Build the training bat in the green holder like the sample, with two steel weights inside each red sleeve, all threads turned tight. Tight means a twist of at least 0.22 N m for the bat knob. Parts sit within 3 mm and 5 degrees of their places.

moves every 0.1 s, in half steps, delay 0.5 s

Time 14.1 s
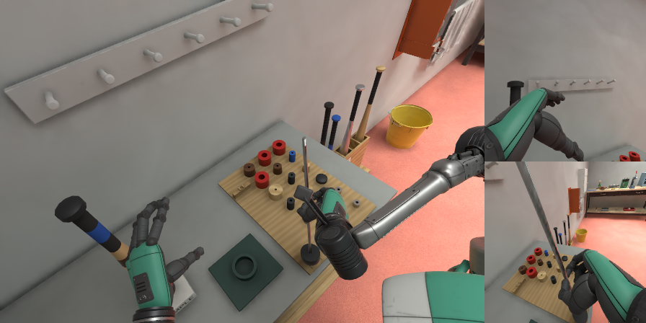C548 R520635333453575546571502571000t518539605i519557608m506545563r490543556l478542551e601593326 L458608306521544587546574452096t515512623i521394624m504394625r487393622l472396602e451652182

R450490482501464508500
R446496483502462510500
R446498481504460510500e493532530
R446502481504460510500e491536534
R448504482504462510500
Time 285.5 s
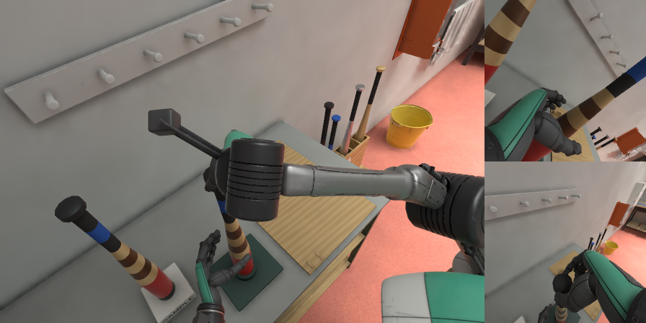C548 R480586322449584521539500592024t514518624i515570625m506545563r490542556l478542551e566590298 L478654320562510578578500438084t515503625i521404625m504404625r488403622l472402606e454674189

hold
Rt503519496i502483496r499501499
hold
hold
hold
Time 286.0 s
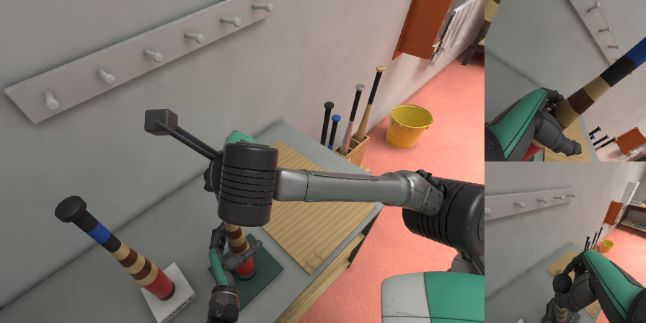C548 R480586322450584522540500592024t514518624i515570625m506545563r490542556l478542551e566590298 L482655325562511578578500438084t515503625i521404625m504404625r488403622l472402606e454678194

hold
L498500500
hold
L498500500
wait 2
R498502500500498500500t501509499i501491499 L503500504t500496500i500506500m500506500r500506500l501502501
R500502500500494500500t499500500i500499500 L505502507t500490500i500512500m500511500r500511500l501507503
R501502504500476502500t500499500i500501500 L510504512t500489500i500513500m500512500r500512500l501509503
R503502506501456504500t500499500i500501500 L512504514t500490500i500506500m500510500r500510500l500511502
R505502507499434506500t500498500i500502500 L513502516t500497500i500505500m500505500r500505500l500506501
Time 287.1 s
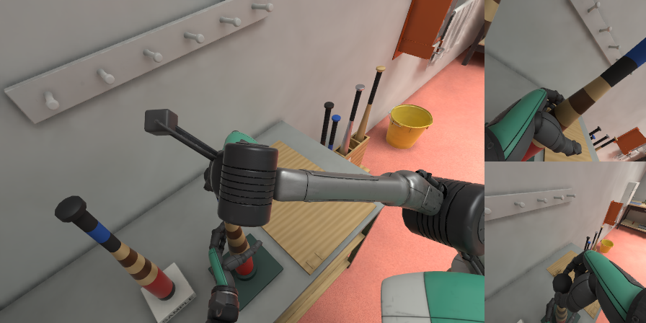C548 R480586322450584522540500592024t514519624i514570625m506545563r489543556l478542551e566590298 L482655325562511578578500438084t515503625i521404625m504404625r488403622l472402606e454678194

R505500507499420506500t500497500i500502500 L512502514t500498500m500503500r500503500l500504500
R504498510497410509500t500492500i500510500m500499504r500499504l500499503 L510502511t500497500l500502500
R502498510497404509500m500500506 L507502507
R500498510495402509500t501497500i501507500m500500506r500498507l501498506 L503500506i500502500m500501500l500499500
R496498511493402509500m500500506l501499503 L503500506t500492499i500505500m500503500l499500500
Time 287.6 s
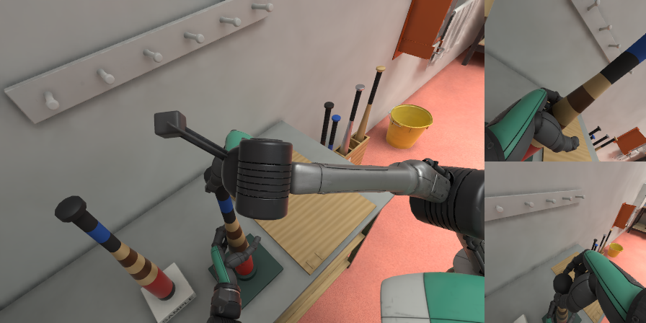C548 R479586322445583512520499598027t515516624i514573626m506545563r489543556l478542551e576590309 L483656327562511578578500438058t515490625i521417625m504418625r488417622l473415609e455681198

R494496511491406508500t500501500m500499505r500501503l500500503 Lt500499500i500499500m499500500l500501500
R493496509493414507500m500499504r500500502l500500502 Li500498500m500499500
R493498505493426505500r500500502
R492500503494438503500 Lt500502500
R494500501496462503500r500499501l501500501
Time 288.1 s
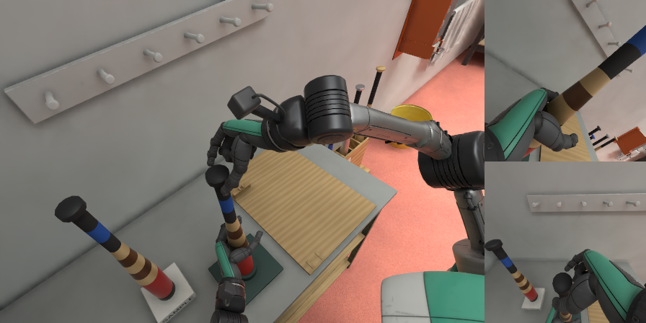C548 R480587323450579465444500583039t515509624i515583626m506544569r490541562l478540556e585602331 L485656329562511578578500438051t515487625i521421625m504420625r488419622l473416609e455683201

hold
hold
Rl500499501
hold
hold
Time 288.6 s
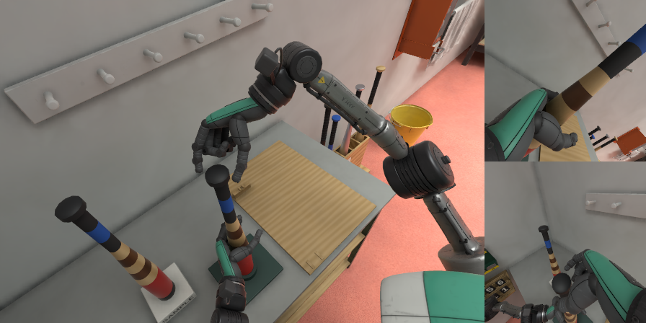C548 R479586324480575436405500530038t515510624i515583626m506543574r490541565l478540558e571609328 L485656330562511578578500438051t515486625i521420625m504420625r488419622l473417609e455683201

hold
R500500500
hold
R500500498
hold
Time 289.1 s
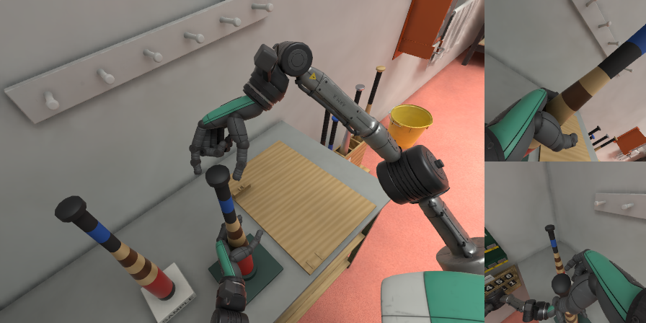C548 R479586323481574436404500528038t515510624i515583626m506543574r490540566l478539560e571609328 L485656330562511578578500438052t515487625i521420625m504420625r488419622l473417609e455683201

hold
Lt502483500i501508501m500509501r500494500l503499500
Lt502478499i502510500m499510500l505501500
Lt504469493i501514498m500514496r500495500l506503501
Lt505470490i500514497m500514495
Lt505471487i499514496m501513495l501501501
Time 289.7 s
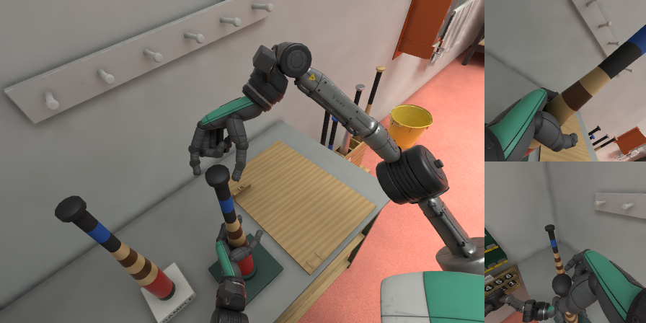C548 R479587323481574436404500528038t515510624i515583626m506543574r490540566l478539560e571609328 L485656330562511578578500438052t515487625i521420625m504420625r488419622l473417609e455683201

Lt504473485i499513495m501512494l496495500
Lt502474484i499513494m501512493l492492499
L504498499499500496500t501475484i499513494m500511492l491489496
Lt501475484m500511492l490491496
Lt501476483m501510491l493493496
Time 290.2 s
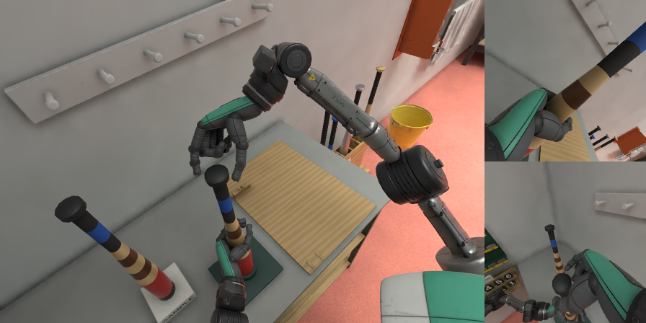C548 R479587323481574436404500528038t515510624i515583626m506543574r490540566l478539560e571609328 L485656330562511578578501438000t520452619i522440623m504440621r488412622l478415610e455683201

Lt501476483i498513495m500509491l497496498
Lt501476482i498512495m500509490
hold
R498498498t500504500i500497500 Lt501483492m500503500l499499500
R491498497t500505500i500496500 Ll498498499
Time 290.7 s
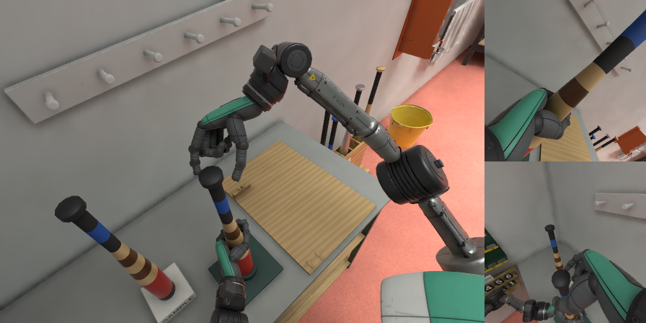C548 R479586323481574436404500528038t515510624i515583626m506543574r490540566l478539560e571609328 L486656330562512578578501438000t519447616i523440622m505457609r488412622l466399605e455683201

R489500494i500496500 Lt501484492l497497498
R491500495t500504500i500495500 Lt501482490m500503497l496497498
Rt500504500i500495500 Lt501481490l497498498
Ri500494500 Lm500504497l498498499
Rt500504500i500494500
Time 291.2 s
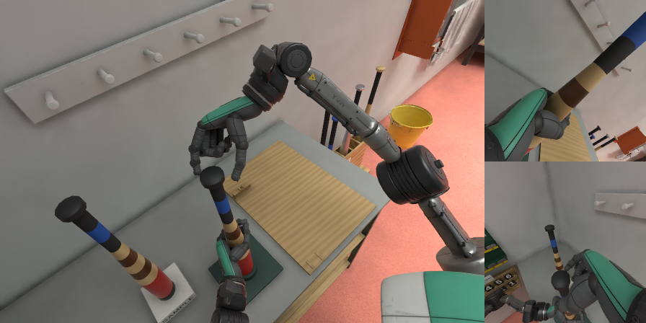C548 R478586323481574436404500528034t515513624i515581626m506543574r490540566l478539560e570608328 L486656330562511578578501438000t518448618i522440622m505459608r488412622l465397603e455683201

R502500500500502500500t500504500i500494500
R502498498500510500500t500502500i500496499
R504500497500532500500t501510498i501489497m500500498r500500499l501501499
R508502497500554500500t502518496i502481495m500500497r500500497l501500497
R511502494500574500500t503522495i503478494m500500497l501500497
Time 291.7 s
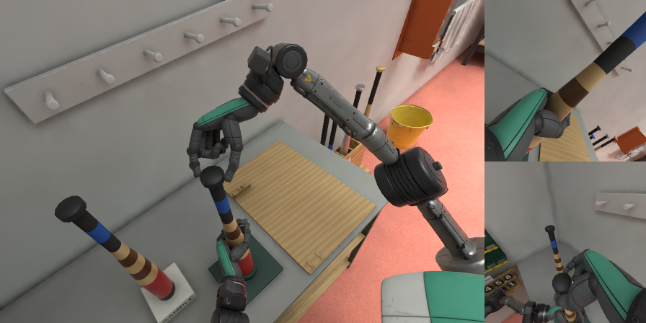C548 R477586323481574436404500528026t515518624i515574626m506543574r490540566l478539560e569608327 L486656330562511578578501438000t518448618i522440622m505459607r488412622l461393600e455683201

R511502490500588500500m500500497r500500497l501500497
R506502487500598500500t502521495i503478494m500500497r500500497
R504502485500604500500m500500497l500500498e523428443
R500502488500606498500m500500497r500500497l500500498
R498502488500604498500
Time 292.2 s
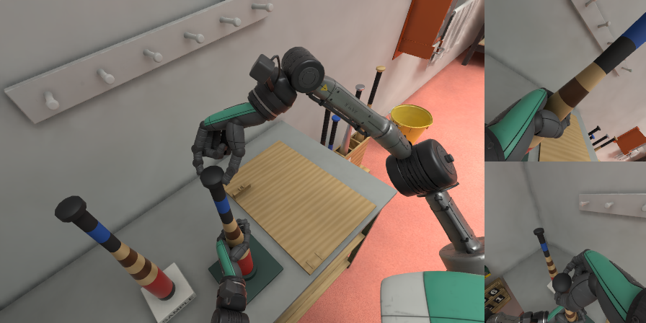C548 R478586323461574446419500559023t515520624i515572625m507543571r490540563l479539557e581608333 L486656330562511578578500438000t518448618i522440622m505459608r488412622l461392600e455683201

R496504488502600498500m500500497r500501497l500501498
R496504488502592498500
R494502489500580498500e407500402
R495502493500560498500t503521495m500501498r500501499l500501499e416516425
R495504497500532498500
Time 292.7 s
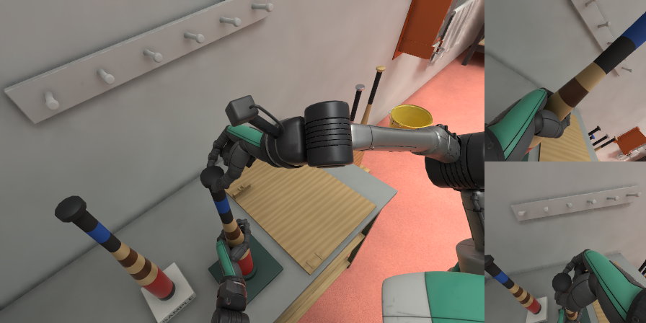C548 R478586322433574496495501600022t514520624i516572625m507543567r490540559l479539554e584592319 L486656330562511578578500438000t518448618i522439622m505459608r488412622l461392600e455683201

hold
R500502500500502500500m500501499r500501499l500501499
hold
L500500498
Rt502513498i501487497
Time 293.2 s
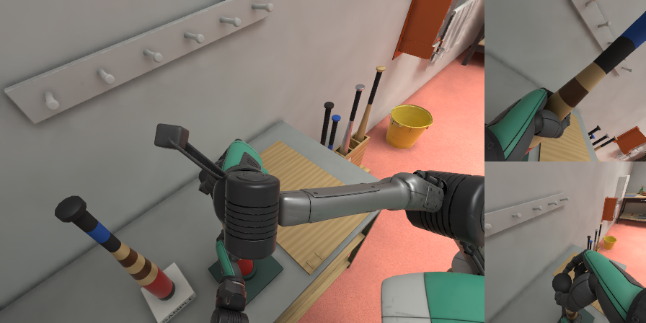C548 R478586321443574535551500586023t515520624i516571625m507544563r490541557l478541552e566591299 L486656330562511578578500438000t518448618i522439622m505459608r488412622l461392600e455683201

Rt500502500i500498500
R500502502498490498500t500499500i500501500
R503502504498468498500t500499500i500501500
R505502507498444500500t500499500i500502500 L502502500
R508500511498424500500t499498500i500502500 L504502501
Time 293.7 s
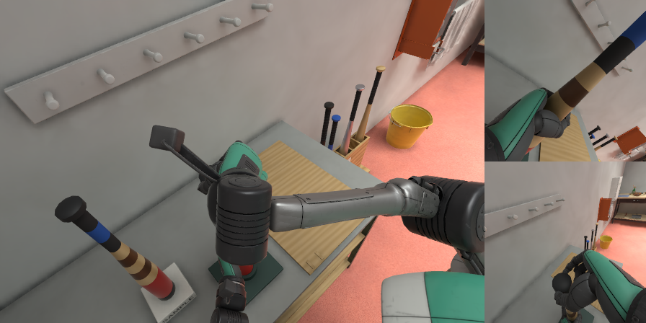C548 R478586321443574535552500585024t515520624i516572625m507545562r490542556l478542551e565591298 L486656330562511578578500438000t518448618i522439622m505459608r488412622l461392600e455683201

R506500513498410500500t499495500i500506500m500499504r500499502l500499501
R504498512500400500500t500496500m500499506r500499503l501498505 L500504500
R500498512500394500500t501498500m500500506r500499507l500499503 L500504500
R498498512498392500500m500500506r500499506l501499505
R496496513498394500500m500499505l501499504
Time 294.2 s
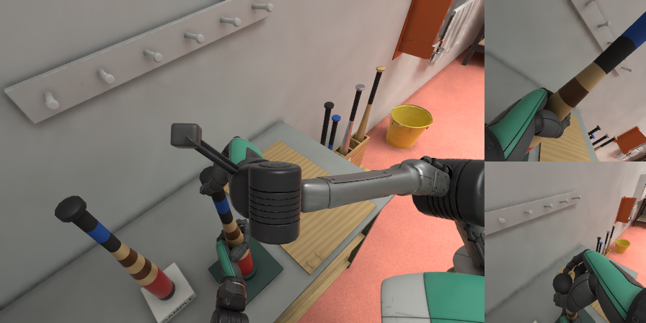C548 R478587322435574514521500598028t515516624i515574625m507545562r490542556l478542551e577591312 L486656330562511578578501438000t518448618i522440622m505459608r488412622l461392600e455683201

R494496511498400502500m500499504r500500502
R491496510498410502500r500500502l500500502
R491498506498422502500
R492498503500440502500l500500501
R496502501500468500500
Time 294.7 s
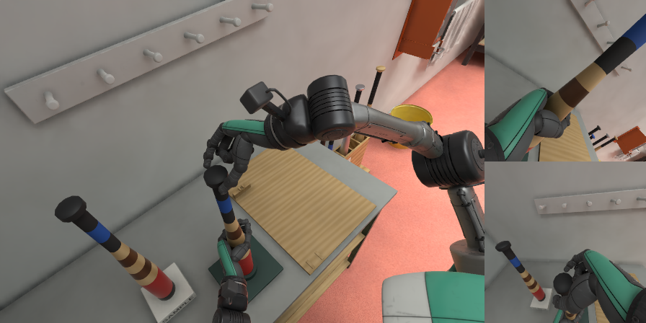C548 R479587323449575458436501577034t515513624i515580625m507544572r490540564l479540557e585605333 L487656330562512578578501438000t518448618i522440622m505459608r488412622l461392600e455683201

R500500500
Rm500500501
hold
hold
R500500500t500502500i500498500
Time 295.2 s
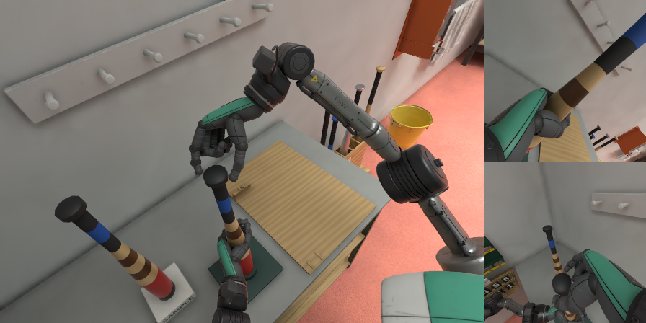C548 R478587323481574436404500528034t515513624i515580625m507543574r490540566l479539559e570609328 L486656330562511578578501438000t518448618i522440622m505459608r488412622l461392600e455683201

R504500499t500505500i500495500
Rt500505500
Rt500505500i500495500
Rt500504500i500501500
R500500498500506500500t500504500i500501500
R502500498500524500500t500504500
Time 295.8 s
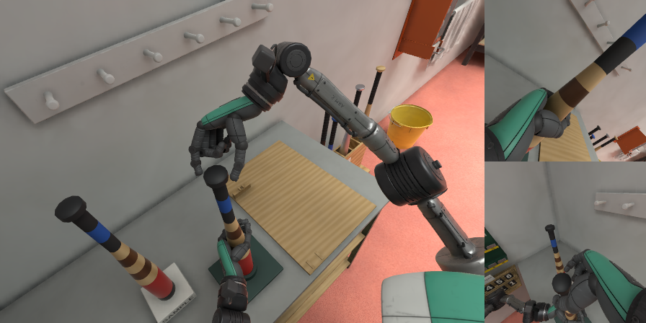C548 R479586323481574436404500528032t515514624i515579625m507543575r490540566l479539559e570609328 L486656330562511578578501438000t518448618i522440622m505459608r488412622l461392600e455683201

R506500497500548500500t500504500
R509502494502570500500t500503499i500495499m500500499
R511502490502584500500t501511498i501487498m500500497r500501498l500500498
R508502488500596500500t502519495i502480496r500500497
R504502487500602500500t502521495i502480496m500500497l501500497e533434456
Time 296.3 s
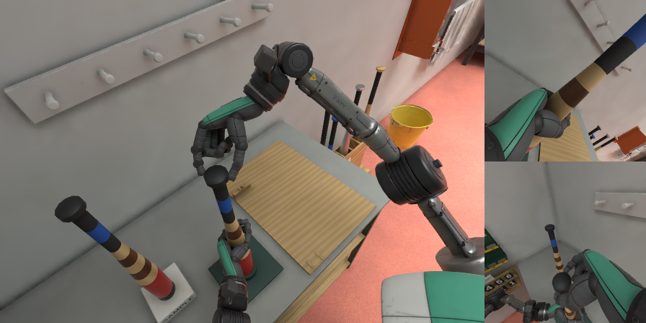C548 R479587323479574436405500531025t515520624i515577626m507543575r490540566l479539559e573610331 L486656330562511578578501438000t518448618i522440622m505459608r488412622l461392600e455683201

R500502488500606500500t502522494i502479495m500500497r500500497
R498502488500606500500m500500497r500500497l501501498
R496502490500602500500m500500497r500500497l500500498
R494502491502594500500m500500497r500500497l500500498
R495502493502582498500
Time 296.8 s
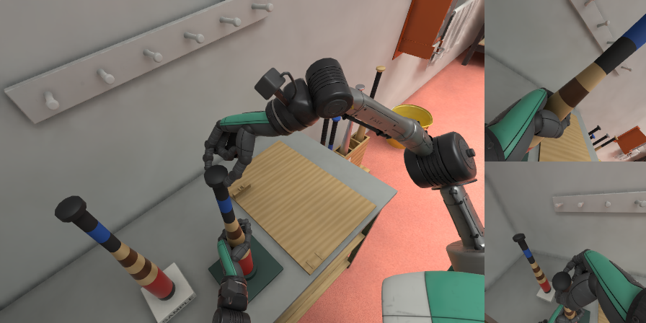C548 R480587322444574464447500585021t515523624i516575625m507543572r490540563l479539558e588601331 L487656330562512578578501438000t518448618i522440622m505459608r488412622l461392600e455683201

R495502493500568498500t502521495m500500497r500501498l500501498
R495502497498542498500
hold
Rt503522494m500501498r499501498l500501498
hold
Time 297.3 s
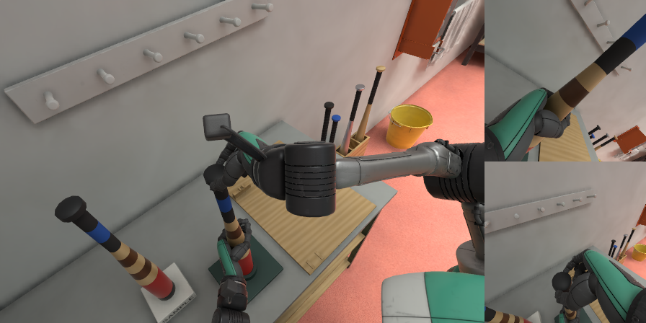C548 R480586322436574520530500596021t515522624i515574625m507544567r491540559l479540554e574589307 L486656330562512578578501437000t518448618i522439622m505459608r488412622l461392600e455683202

hold
R498502500500498500500t501513497i501488498
R498502500500494500500t500502500i500498500m500500501r500500501l500500501
R501502504498474498500t500499500i500501500
R501502506498452498500t500499500i500502500
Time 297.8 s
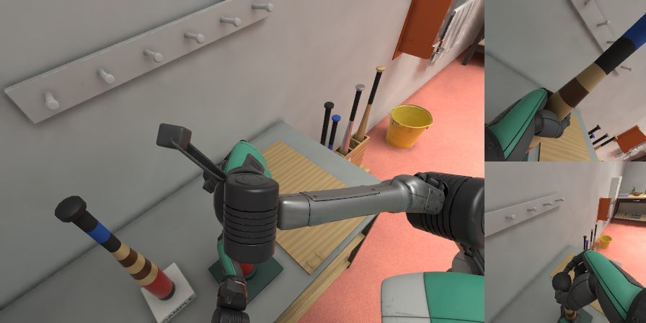C548 R480586321443574535552500585022t515522624i515574625m507544563r490541557l478541551e567590300 L486656330562512577578501437000t518448618i522440622m505459608r488412622l461392600e455683201

R504502510498430498500t500499500i500502500
R504502512498414498500t499499500i500503500
R502502512498400498500t499494500i500505500m500499503r500500502l500500501
R498500511498394500500i500504500m500499506r500499504l501498505
R496498511498392500500m500499507r500499503
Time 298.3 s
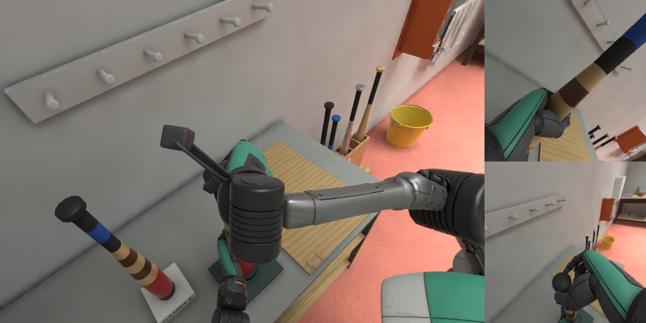C548 R480586321439574529542500591026t515519624i515575625m507545564r490542557l478542552e573589306 L486656330562512578578501437000t518448618i522440622m505459608r488412622l461392600e455683201

R494496511498392500500t500499500m500500506r500499506l500499502
R491496510498396500500m500500504l500500502
R491496508498404502500r500500504
R491498506498418502500t501501500m500500501
R491498506498434502500l500500502
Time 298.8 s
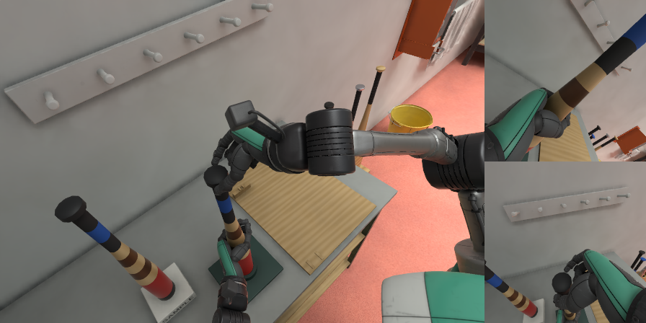C548 R480587322438575477466500594033t514513625i515580625m507543568r490541560l478540555e587601330 L487656330562512578578501438000t518448618i522440622m505459608r488412622l461392600e455683201

R494500503498460500500
R498500500500484500500m500500501l501500501
Rl501499501
hold
hold
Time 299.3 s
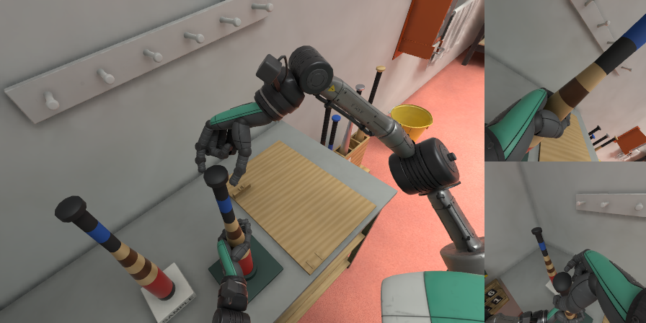C548 R479586323474575439408500539034t515513625i515580625m507543574r490540566l478540558e573610331 L486656330562512578578501438000t518448618i522440622m505459608r488412622l461392600e455683201

hold
Rt500505500i500495500
R498500500
Rt500505500i500495500
Rt500504500i500495500
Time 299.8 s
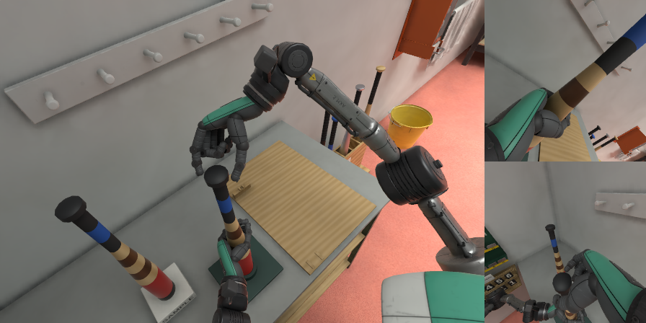C548 R479587323481575436404500528033t515513625i515580625m507543574r490540566l479539560e570609329 L486656330562511578578501438000t518448618i522440622m505459608r488412622l461392600e455683201

Rt500504500i500499500
R500500498500506500500t500503500i501497500
R502500498500526500500t501511498i502489498m500500498r500500498l500501498
R506502497500548500500t501518496i502481496m500500497r500500497l501500497
R510502496500570500500t502521495i502479495m500500497r500500497l501500497
R511502492500584500500t502521495i502477495m500500497r500500497l501500497e577468510
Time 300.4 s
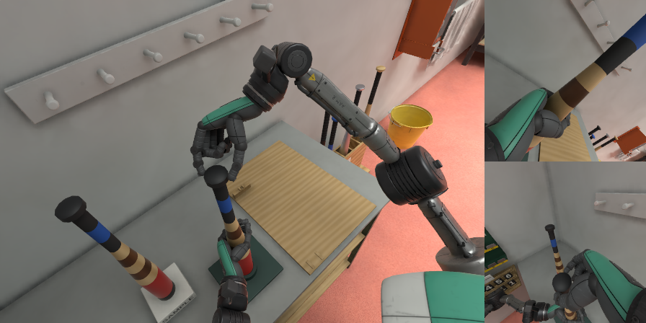C548 R479587323481575436404500528025t515519625i515575625m507543574r490540566l479539560e570609328 L486656330562511578578501438000t518448618i522440622m505459608r488412622l461392600e455683201

R506502489500594500500m500500497r500500497
R504504487500602500500m500500497r500500497l500500498
R500504488500606500500t502522494m500500497r500500497l500500498
R498504486500606500500
R496504488500602498500m500500497r500501498l500501498
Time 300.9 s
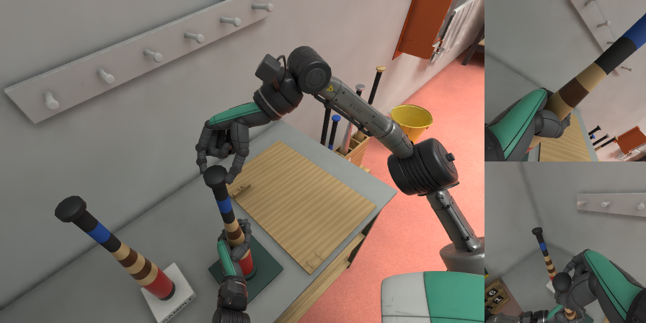C548 R479587323459574447421500562022t515521624i515574625m507543571r490540563l479539557e584607334 L486656330562512578578501438000t518448618i522440622m505459608r488412622l461392600e455683201

R494504489500594498500
R492504491500582498500i503479494m500500497r500501498l500501498
R493504493500568498500
R495504497500542498500
R498504498t503522495m500501499r499502499l500501499
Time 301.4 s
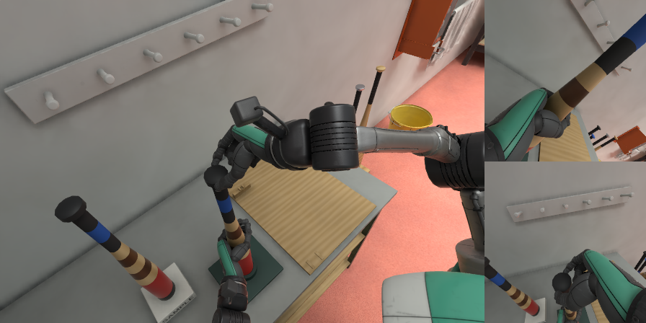C548 R480586322432574499498500600023t515520624i515573626m507543567r490540559l479539553e582591317 L486656330562511578578501438000t518448618i522440622m505459608r488412622l461392600e455683201

hold
hold
hold
Rt502514497i501488497
R498504502500494498500t500502500i500498500
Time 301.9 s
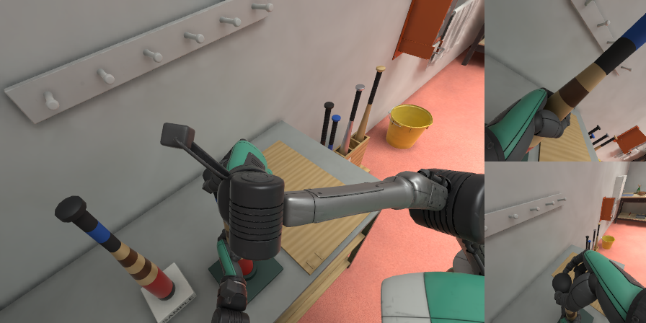C548 R479586321442574535552500585023t515520624i516572625m507543563r491541557l478541551e568590300 L486656330562511578578501437000t518448618i522440622m505459608r488412622l461392600e455683201

R501502506500474498500t500499500i500501500
R503502508498452500500t500499500i500501500
R504502510498430500500t499499500i500502500
R504502510498414500500t499499500i500503500
R502500510498402498500t499495500i500506500m500499503r500499502l500499502
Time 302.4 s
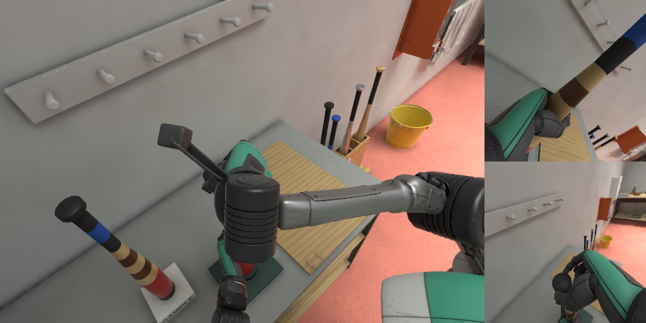C548 R480586321442574535552500585024t515519624i516573625m507544563r490543556l478542551e568590300 L486656330562512578578501438000t518448618i522440622m505459608r488412622l461392600e455683201

R500498510500396498500t500496500m500499506r500499504l500499503
R496496513500392500500t500498500m500500507r500497505l501498506
R494496511498392502500m500500506r500499506l500500504
R492496512498398502500m500500505l500500502
R491496508498404502500i499500500r500501503l500500502
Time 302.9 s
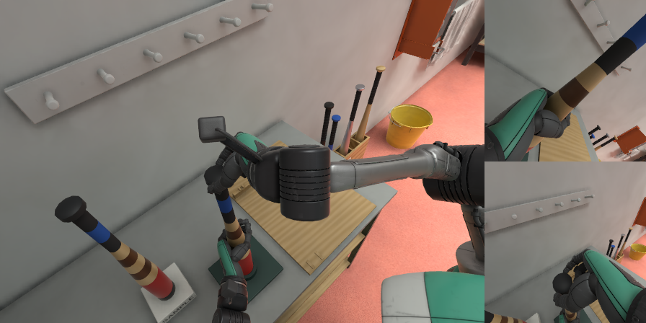C548 R480587322433574501501500600029t515516624i516576625m507544563r490543556l478542551e585594322 L487656330562512578578501438000t518448618i522440622m505459608r488412622l461392600e455683201

R491498506498418502500m500500502r500500502
R490498504498434500500r500500502
R494498501500460500500l501500501
Rl501500501
R500500502
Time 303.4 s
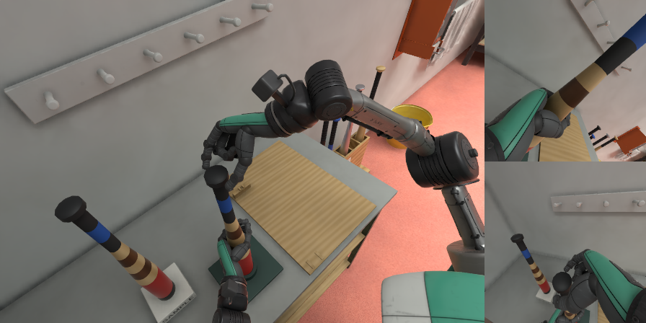C548 R480587323458575448422500563034t515513624i516580625m507543573r490540564l478540556e581609334 L486656330562512578578501438000t518448618i522440622m505459608r488412622l461392600e455683201

Rl500499501
hold
R498500500500500500500
hold
hold
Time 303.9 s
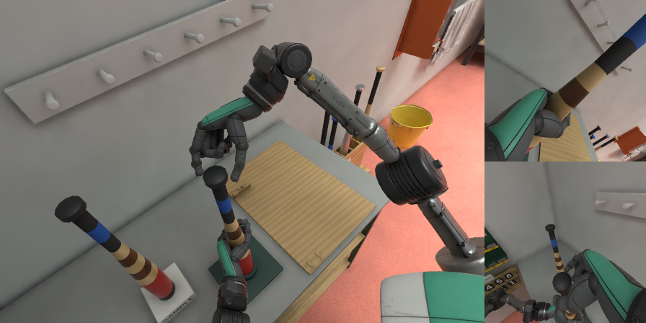C548 R479587323482575436404500528034t515513624i515580625m507543574r490541566l479540559e571609328 L486656330562511578578501438000t518448618i522440622m505459608r488412622l461392600e455683201

Rt500501500i500499500
R500500502t500505500i500495500
hold
Rt500505500i500495500
R500500500500502500500t500504500i500499500
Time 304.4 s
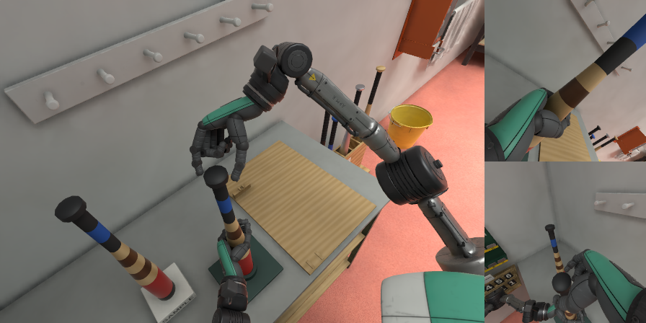C548 R479587323481574436404500528033t515513624i515580625m507543574r490540566l478539559e570609329 L486656330562512578578501438000t518448618i522440622m505459608r488412622l461392600e455683201

R502500498500506500500t500504500
R504500497500524500500t500504500
R506500497500548500500t500504500
R509502494500570500500t501504499i501494499e580484529
R509502492500584500500t502511498i502486498m500500498r500500498l501501498
R508502488500594500500t502519495i502479495m500500497r500500497
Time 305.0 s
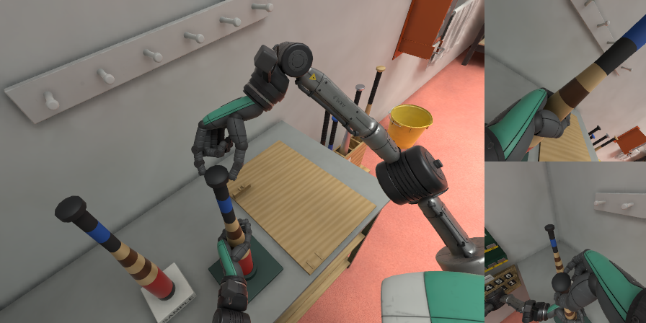C548 R479587323481574436404500529025t515519624i515576625m507543574r490540566l478539559e571609329 L486656330562511578578501438000t518448618i522440622m505459608r488412622l461392600e455683201

R504502487500602500500t502520495i502479495m500500497r500500497l501501497
R502502486502606500500t502522494i502479495m500500497r500500497
R498502486502606500500m500500497r500500497l500500498
R496502488500602500500i503480495m500500497r500500497l500500498
R494502491500596498500m500500497r500500497l500500498
